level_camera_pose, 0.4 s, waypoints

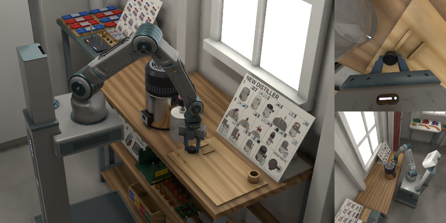R 111 1340 1768, 0 100 -1, 95 0 -31, 39. Base. Camera 1363, 0 55 84, 100 0 0
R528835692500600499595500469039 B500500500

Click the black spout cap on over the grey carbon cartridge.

R527828692500600499595500470025
